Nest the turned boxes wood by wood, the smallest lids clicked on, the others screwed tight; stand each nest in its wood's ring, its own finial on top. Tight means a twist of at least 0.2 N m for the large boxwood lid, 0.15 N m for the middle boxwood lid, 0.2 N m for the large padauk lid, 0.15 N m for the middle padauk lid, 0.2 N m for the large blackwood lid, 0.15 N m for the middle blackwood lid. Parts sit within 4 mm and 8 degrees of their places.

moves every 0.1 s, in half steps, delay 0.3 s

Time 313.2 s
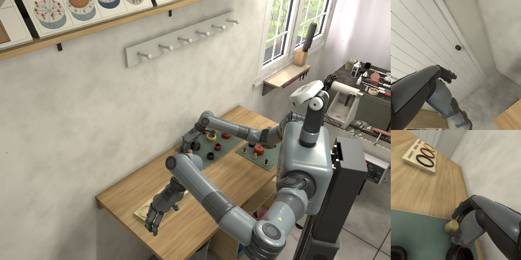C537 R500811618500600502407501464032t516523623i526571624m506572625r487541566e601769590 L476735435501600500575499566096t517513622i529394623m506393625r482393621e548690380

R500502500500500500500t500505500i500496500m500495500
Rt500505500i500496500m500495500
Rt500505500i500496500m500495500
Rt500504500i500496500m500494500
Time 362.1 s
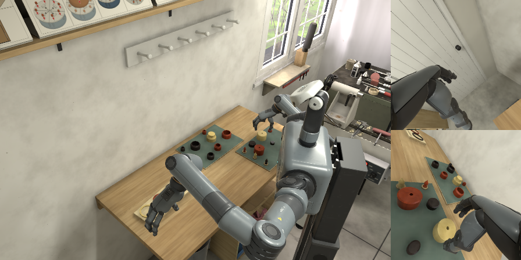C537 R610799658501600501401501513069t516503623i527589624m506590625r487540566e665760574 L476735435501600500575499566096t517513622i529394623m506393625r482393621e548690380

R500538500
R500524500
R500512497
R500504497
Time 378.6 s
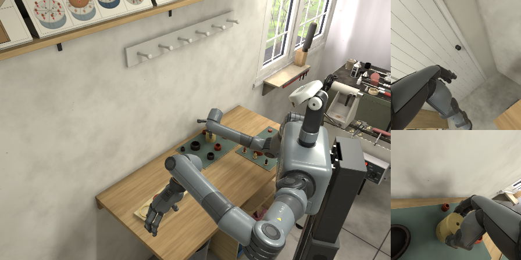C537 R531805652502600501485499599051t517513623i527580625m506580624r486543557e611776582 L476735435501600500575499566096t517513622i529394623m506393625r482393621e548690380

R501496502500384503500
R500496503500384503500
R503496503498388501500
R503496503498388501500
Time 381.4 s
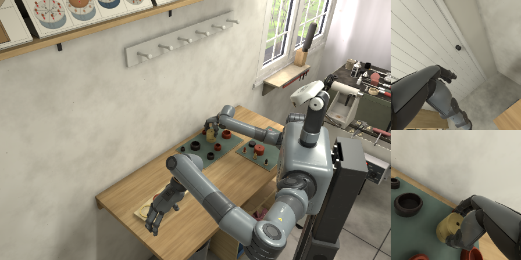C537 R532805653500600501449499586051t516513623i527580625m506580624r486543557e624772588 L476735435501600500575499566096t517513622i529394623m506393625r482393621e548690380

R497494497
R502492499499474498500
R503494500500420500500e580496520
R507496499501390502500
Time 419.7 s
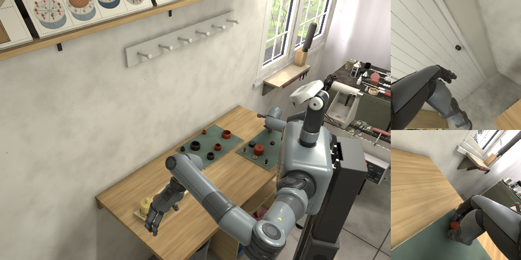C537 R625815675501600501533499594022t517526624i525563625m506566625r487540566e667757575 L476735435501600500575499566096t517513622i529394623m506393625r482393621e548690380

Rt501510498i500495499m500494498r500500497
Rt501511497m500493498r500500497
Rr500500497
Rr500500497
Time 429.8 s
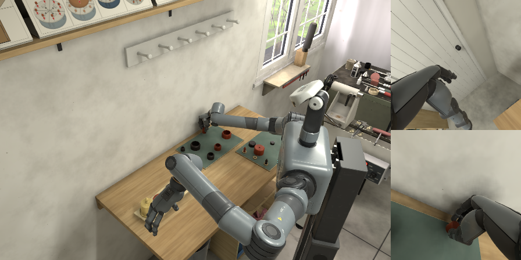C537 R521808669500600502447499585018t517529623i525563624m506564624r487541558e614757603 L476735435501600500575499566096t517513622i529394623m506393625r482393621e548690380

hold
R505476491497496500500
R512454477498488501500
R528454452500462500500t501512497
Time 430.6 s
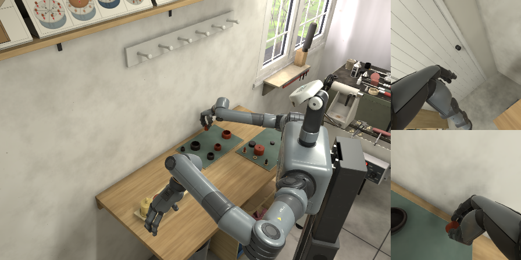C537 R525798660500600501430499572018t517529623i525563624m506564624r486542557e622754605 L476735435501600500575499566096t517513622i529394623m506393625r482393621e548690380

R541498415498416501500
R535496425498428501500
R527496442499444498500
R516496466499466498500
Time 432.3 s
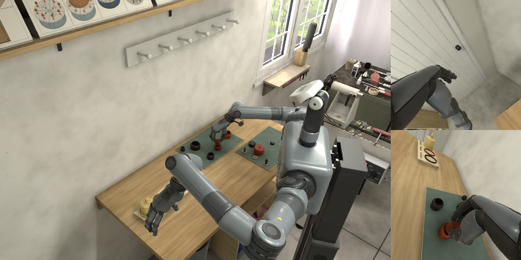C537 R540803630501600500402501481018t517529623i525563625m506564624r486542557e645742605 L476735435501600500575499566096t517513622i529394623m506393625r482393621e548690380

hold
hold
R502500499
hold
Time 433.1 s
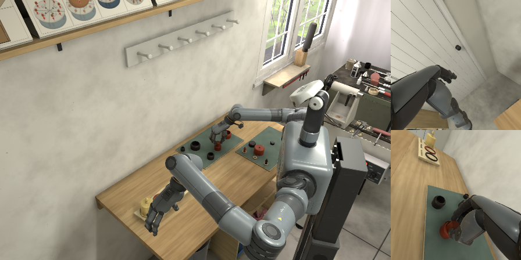C537 R540806630500600500402500481018t517529623i525563625m506564624r486542557e645743605 L476735435501600500575499566096t517513622i529394623m506393625r482393621e548690380

R500508500t500499500i500501500m500501500
Rt500499500i500502500m500502500
Rt500498500i500502500m500503500
R500500500t500495500i501507500m500507500r500499502
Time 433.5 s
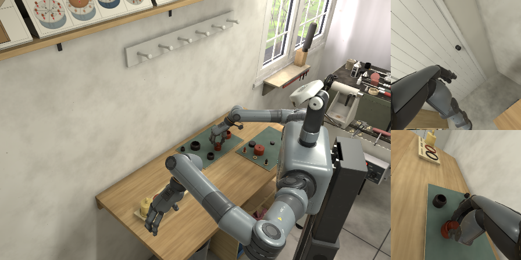C537 R540808630500600500402501481021t516527623i525564625m506565625r486542557e645744605 L476735435501600500575499566096t517513622i529394623m506393625r482393621e548690380

R501496502t500489500i501512500m500513500r500499505
R512478506t500487500i501514500m500513500r500498506
R530460512t500491500i501509500r500499506
R563462521r500499505
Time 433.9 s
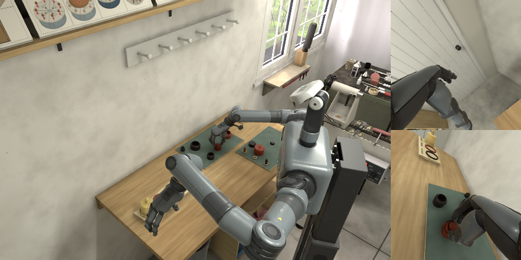C537 R540808630500600500402500481034t516522623i526572625m506573625r487541559e645744605 L476735435501600500575499566096t517513622i529394623m506393625r482393621e548690380

R596474530
R613486531
R618496528
R619500522502500499500
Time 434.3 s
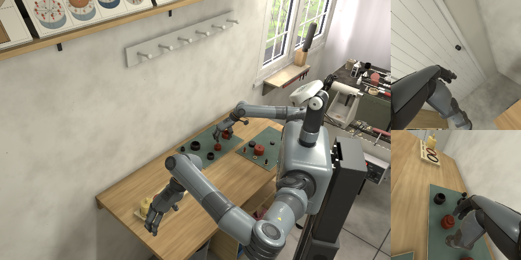C537 R553801635500600501402500481052t516513623i527581625m506581625r487540566e655739602 L476735435501600500575499566096t517513622i529394623m506393625r482393621e548690380

R621502515
R620502508
R619500501e545516432
R621500494e532542419
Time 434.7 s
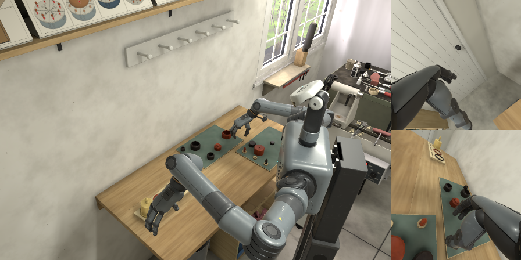C537 R576800639500600501402500480052t516513623i527581625m506581625r487540566e666738593 L476735436501600500575499566096t517513622i529394623m506393625r482393621e548690380

R622502488e520556414
R619504481e510554414
R616504475e502546421
R614506469499498498500e496542426
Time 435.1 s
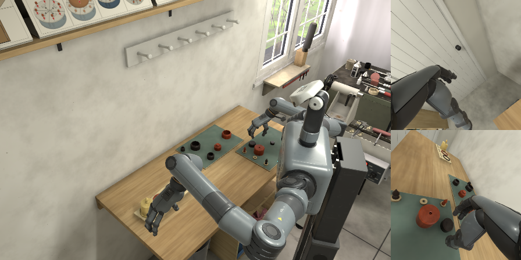C537 R602799639500600501402500480052t516513623i527581625m506581625r487540566e677741578 L476735435501600500575499566096t517513622i529394623m506393625r482393621e548690380

R607510464e500524433
R586514469e505508452
R559518478e499510467
R530516486e490516482
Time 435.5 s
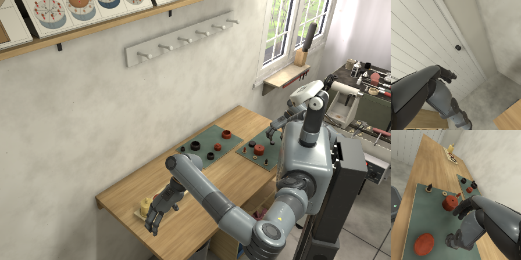C537 R630800633500600502402500480052t516513623i527581625m506581625r487540566e678753556 L476735435501600500575499566096t517513622i529394623m506393625r482393621e548690380

R509510495e488516494
Re492510499
hold
hold
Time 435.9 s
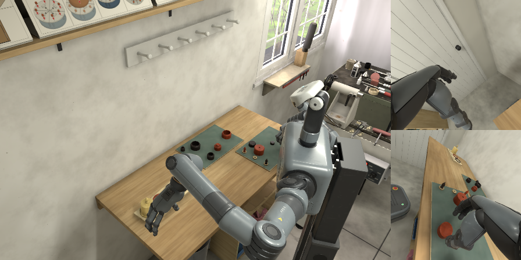C537 R639803630500600501402500480052t516513623i527581625m506581625r487540566e678755551 L476735435501600500575499566096t517513622i529394623m506393625r482393621e548690380

hold
R497522500
R496544498
R497544500
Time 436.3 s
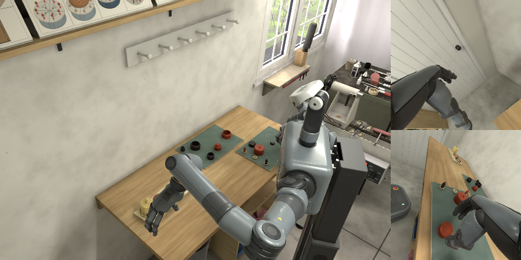C537 R639803630500600501402501480052t516513623i527581625m506581625r487540566e677756551 L476735435501600500575499566096t517513622i529394623m506393625r482393621e548690380

R498536501
R500524500
R500512497
hold
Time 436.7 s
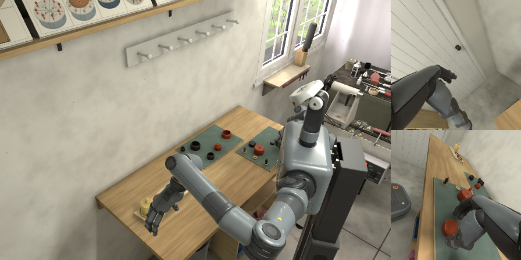C537 R638811630500600501402501480052t516513623i527581625m506581625r487540566e675758551 L476735435501600500575499566096t517513622i529394623m506393625r482393621e548690380

hold
R500500500
hold
Rt501504500i500497500m500497500
R501500502t501506500i500495500m500495500
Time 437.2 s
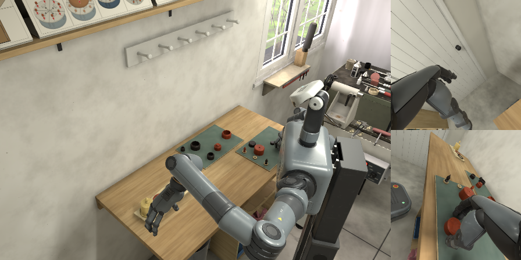C537 R638814630500600501402501480052t516513623i527581625m506581625r487540566e674759551 L476735435501600500575499566096t517513622i529394623m506393625r482393621e548690380

R503500503499500498500t500506500m500495500
R501500502t500504500i500495500m500495500
Rt500503500i500495500m500495500
Rt500503500i500495500m500495500
Rt500498500i500500499m500495500
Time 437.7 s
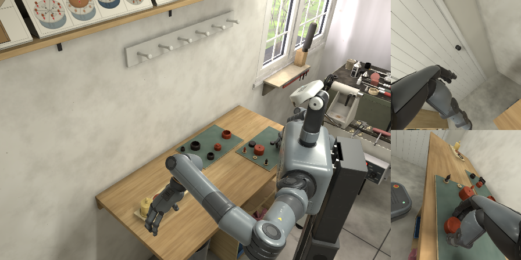C537 R639814630501600500402501480040t517519623i526576625m506576625r487540566e675758552 L476735435501600500575499566096t517513622i529394623m506393625r482393621e548690380

Rt500505499i500496499m500498499
Rt502521496i499490498m500492497r500501498
Rt502529493i499486498m500489496r500500497
Rt502526493i499487497r500500497
Rt503526493i499485497m500487496r500500497
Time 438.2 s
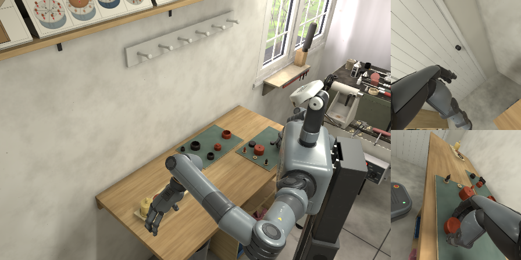C537 R639814630501600500402501480037t517519623i526572624m506572624r487540566e674759552 L476735435501600500575499566096t517513622i529394623m506393625r482393621e548690380

Rr500500497
Rr500500497
hold
R500496500m500488496r500501497
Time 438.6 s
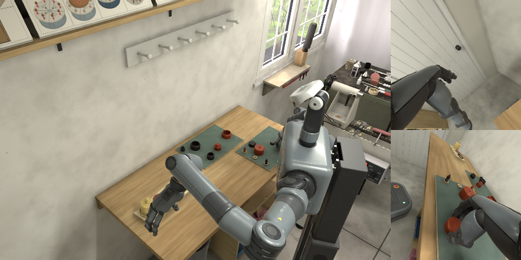C537 R639814630501600500402501480034t516521623i526572625m506571624r487540563e675758552 L476735435501600500575499566096t517513622i529394623m506393625r482393621e548690380

R500472500
R495448504500496500500
R463436515500486500500r500501499
R427438528500476500500
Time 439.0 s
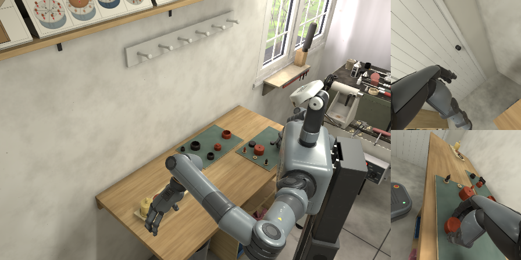C537 R639813630501600500402501480034t516521623i526572625m506571624r487541559e675758551 L476735435501600500575499566096t517513622i529394623m506393625r482393621e548690380

R400462535500470500500
R385486537500470500500
R379498532500470500500t504528492i499485496m500487496r500501499
R377498523500468500500t504532490i499483495m500485495
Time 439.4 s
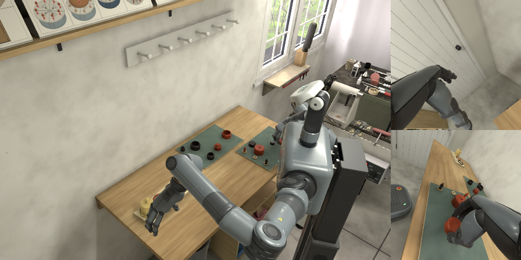C537 R628800634501600501406502467034t516521623i526572625m506571624r487542557e674756563 L476735435501600500575499566096t517513622i529394623m506393625r482393621e548690380

R378498515501468502500t505535488i498481494m500484494
R377498507501470502500t505537487i498480494m500483494
R375500502501470502500
R375500496501470502500
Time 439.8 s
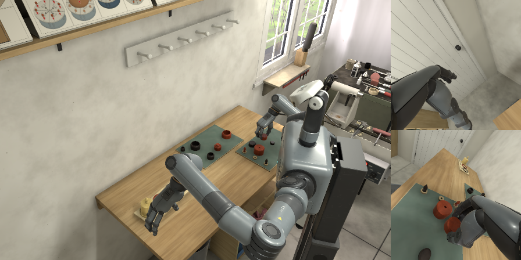C537 R604799640502600501415502448034t516521623i526572625m506571624r486543556e665757578 L476735436501600500575499566096t517513622i529394623m506393625r482393621e548690380

R376498487501470502500
R377498479500468500500
R379498472500468500500
R385498470501470502500
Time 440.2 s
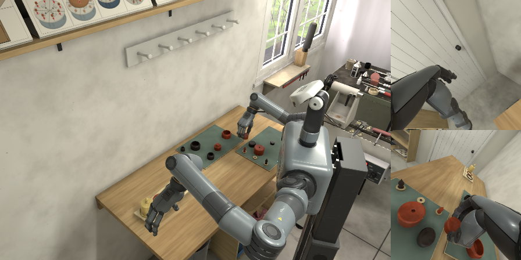C537 R577799640501600501429502429034t516521623i526572625m506571624r486543556e648758593 L476735435501600500575499566096t517513622i529394623m506393625r482393621e548690380

R408498472501476502500
R434496476500484503500
R465496485500492503500
R488498494501496502500
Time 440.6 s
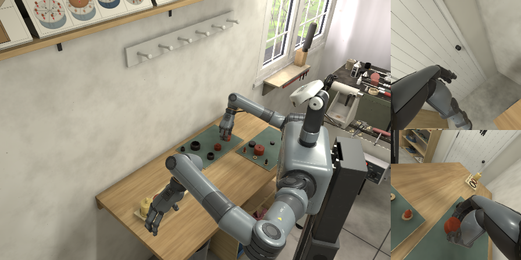C537 R550799635502600501448502415034t516521624i526572625m506571624r486543556e628757602 L476735435501600500575499566096t517513622i529394623m506393625r482393621e548690380

R497498500
hold
hold
R499516498498500501500
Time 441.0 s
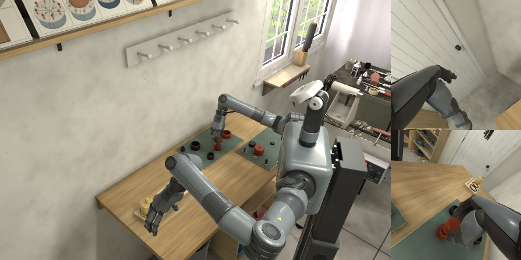C537 R541799631501600502455502411034t516521624i526572625m506571624r486543556e620756604 L476735435501600500575499566096t517513622i529394623m506393625r482393621e548690380

R497532500
R498532501
R500526500
R500520500
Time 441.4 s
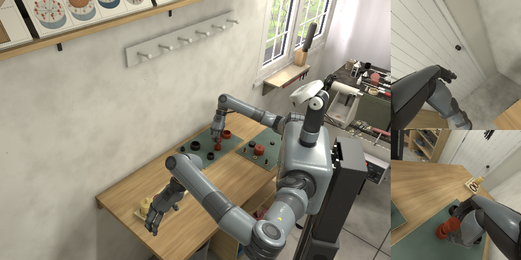C537 R541800631500600501455501411034t516521624i526572625m506571624r486543556e619757603 L476735435501600500575499566096t517513622i529394623m506393625r482393621e548690380

R502514499
R502512499
R500512500
hold
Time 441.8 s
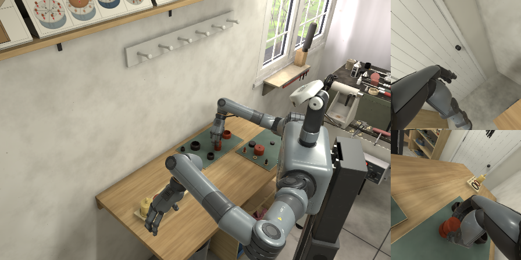C537 R540806631500600501455501411034t516521624i526572625m506571624r486543556e618758602 L476735435501600500575499566096t517513622i529394623m506393625r482393621e548690380

R502508499
hold
hold
R502510499500550500500
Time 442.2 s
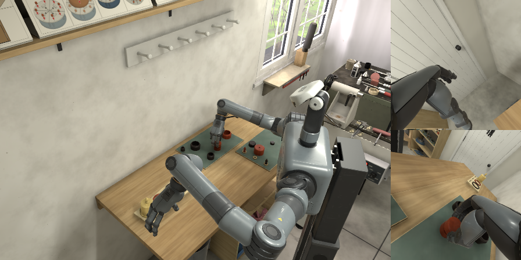C537 R540807631500600502455501411034t516521623i526571624m506571624r486543556e618758602 L476735435501600500575499566096t517513622i529394623m506393625r482393621e548690380

R502512499500598500500
R503510497498614501500e581550434
R503512500498616501500e566552423
R503512500499618498500e550552415
R502512499499618498500e525554407
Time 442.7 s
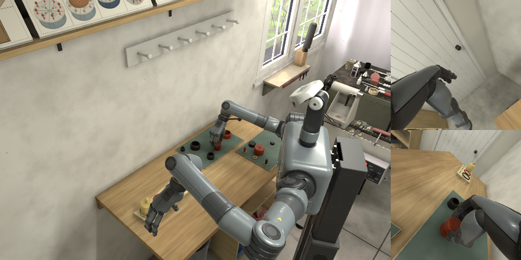C537 R540807631500600502427502432033t516521623i526571624m506571624r486543556e627762598 L476735435501600500575499566096t517513622i529394623m506393625r482393621e548690380

R502512499500618500500e496556400
R502512499500616500500e466554398
R502512499500614500500
R502512499500614500500e435532429
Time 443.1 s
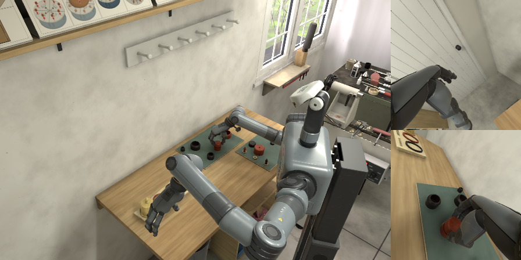C537 R540808631501600501401501513033t516521623i526571624m506571624r486543556e636773581 L476735435501600500575499566096t517513622i529394623m506393625r482393621e548690380

R500512497499614498500e443514474
R500510497499610498500e441504504
R500502500500572497500e456502510
R502496499500522497500
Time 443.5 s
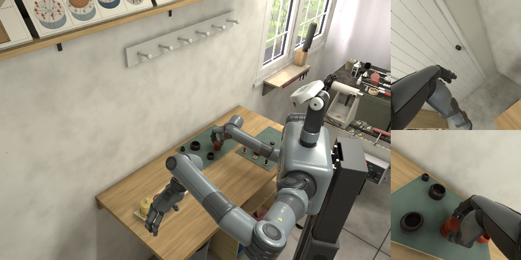C537 R540808631500600501446499584033t516521623i526571624m506571624r486543556e626783562 L476735435501600500575499566096t517513622i529394623m506393625r482393621e548690380

R502494499500462500500
R503496500500412500500
R504496502500390500500e597468552
R503496500500384500500
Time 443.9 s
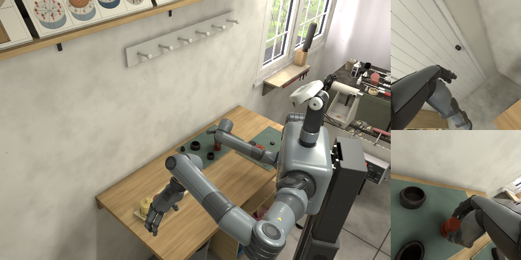C537 R540807631500600501495499600034t516521623i526572624m506571624r486543556e618783563 L476735435501600500575499566096t517513622i529394623m506393625r482393621e548690380

R501498502501382502500
R498498501500382503500
R498496501498384501500e523428592
R498496501498384501500
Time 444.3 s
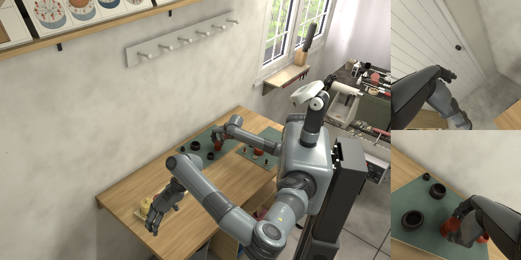C537 R541807631502600501428501569034t516521623i526572624m506571624r486543556e636777573 L476735435501600500575499566096t517513622i529394623m506393625r482393621e548690380

R498496501498384501500e458446575
R500496503498384501500
R498496501498384501500
R497496503498388501500
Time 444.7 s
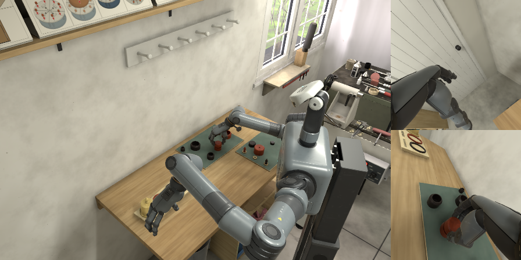C537 R541807631502600502403502477034t516521623i526572624m506571624r486543556e638760596 L476735435501600500575499566096t517513622i529394623m506393625r482393621e548690380

R497502503497428500500
R498510501497478500500
R503512497500538500500
R504512499500590500500
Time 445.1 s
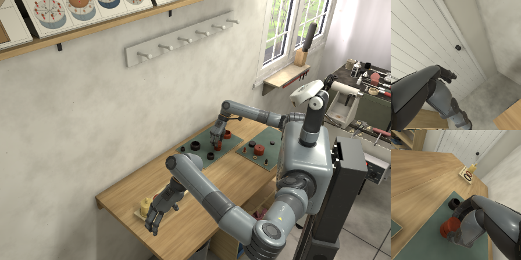C537 R540807631500600502445502417034t516521623i526572624m506571624r486543556e624754605 L476735435501600500575499566096t517513622i529394623m506393625r482393621e548690380

R504512499499612498500t506537486m500484494e590538449
R504512499499616498500e582542439
R504512499500618500500e567544430
R503512497498618501500e541554420
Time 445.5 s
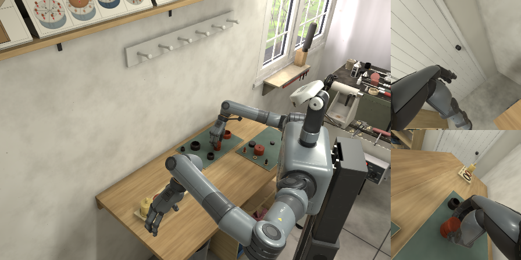C537 R540808631500600502421501439033t516521623i526572624m506571624r486543556e634757600 L477735435501600500575499566096t517513622i529394623m506393625r482393621e548690380

R503512497498616501500e508566411
R503512497500616500500e474572408
R502512499500618500500t506535487
R502512499499618498500
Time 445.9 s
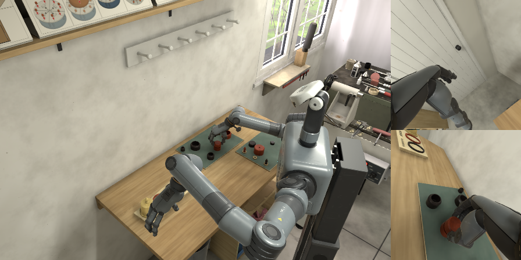C537 R540808631500600501402500521033t517522623i526572624m506571624r486543556e642769584 L476735435501600500575499566096t517513622i529394623m506393625r482393621e548690380

R502510499499618498500
R500510500500612497500
R499502498500574497500
R500494497500524497500
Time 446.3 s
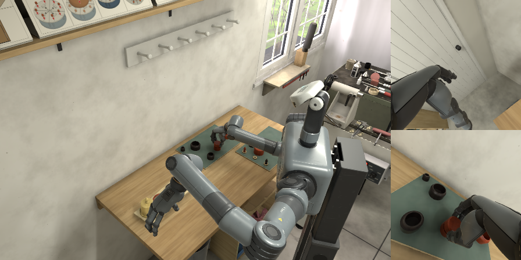C537 R540808631500600501445499583033t518522623i526573624m506571624r486543556e632779570 L476735435501600500575499566096t517513622i529394623m506393625r482393621e548690380

R501494502500462500500e538492518
R503496503500410500500
R503496500500388500500t503535487
R502496499500384500500
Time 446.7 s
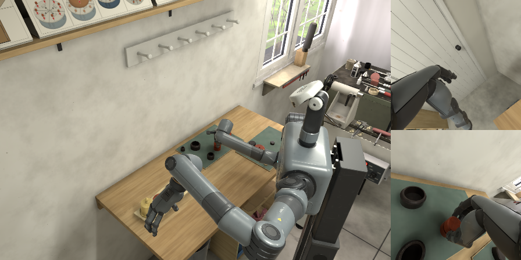C537 R540807631500600501495499600033t519522623i526573624m506571624r486543556e618783563 L476735435501600500575499566096t517513622i529394623m506393625r482393621e548690380

R500498500501384502500
R498498501500384503500
R498496501498384501500
R501496502498384501500e492430589
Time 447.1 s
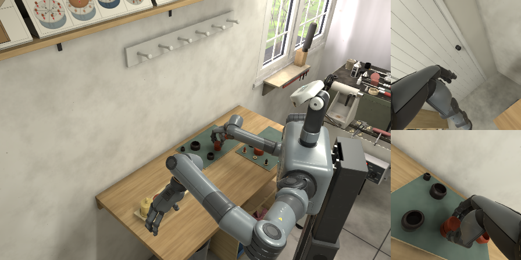C537 R541807630502600501427501569033t518522623i526572624m506571624r486543556e636777574 L477735435501600500575499566096t517513622i529394623m506393625r482393621e548690380

R500496503497384503500
R497496503497384503500e429458565
R497496503498384501500
R498496501498388501500t502535487
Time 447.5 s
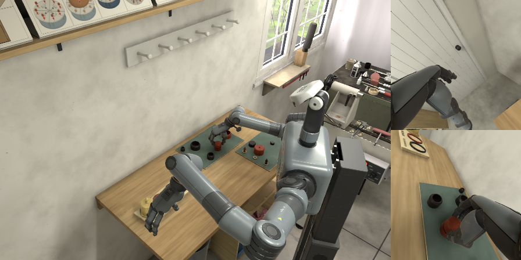C537 R541808631502600502401502488033t518522623i526573624m506571624r486543556e642762593 L476735435501600500575499566096t517513622i529394623m506393625r482393621e548690380

R500494503498428501500e437470533
R498494501500474500500
R502496499
hold
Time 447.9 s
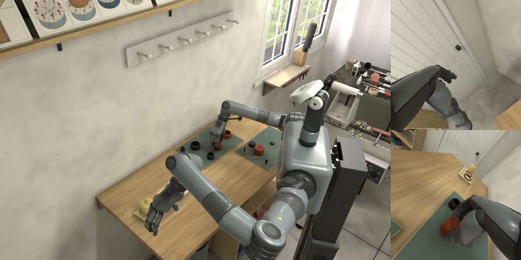C537 R540807631500600501450501413033t517522623i526572624m506571624r486543556e622752606 L476735435501600500575499566096t517513622i529394623m506393625r482393621e548690380

R501498502499500498500
R498500501
hold
hold
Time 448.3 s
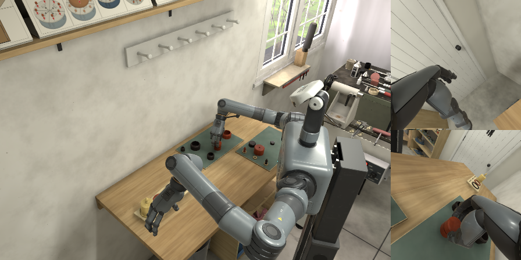C537 R541807631500600502455501411034t516522623i526572624m506571625r486543556e621751607 L476735435501600500575499566096t517513622i529394623m506393625r482393621e548690380

hold
R500508500
R500514500500508500500
R500512500500548500500
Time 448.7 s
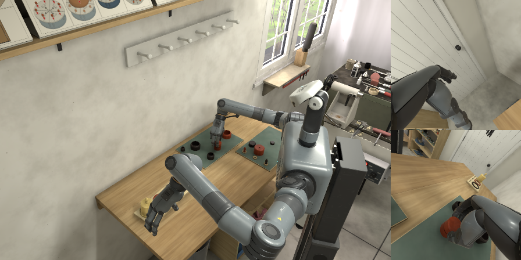C537 R540807631501600501455501411034t516522623i526572624m506571625r486543556e621751607 L476735436501600500575499566096t517513622i529394623m506393625r482393621e548690380

R500512500502592499500
R502510499500612500500
R503510500500616500500
R503512500500616500500e567540437
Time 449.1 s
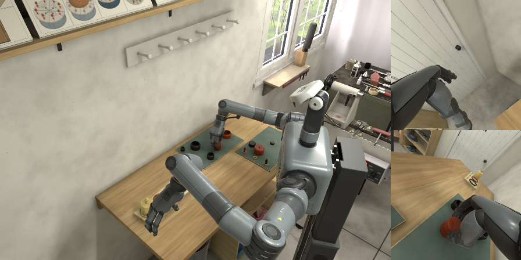C537 R540808631501600502434502425034t516522623i526572624m506571624r486543556e630754604 L476735435501600500575499566096t517513622i529394623m506393625r482393621e548690380

R502512499500616500500e540560423
R502510499500618500500e507572414
R500510500500618500500t506535487e475578409
R500510500502618499500
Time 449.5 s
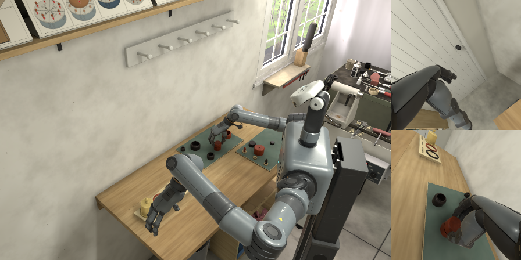C537 R540808631502600501400502490033t515522623i526572624m506571624r486543556e642759596 L477735435501600500575499566096t517513622i529394623m506393625r482393621e548690380

R500510500502618499500
R500510500502616499500
R500508500500608497500
R499502498500568497500
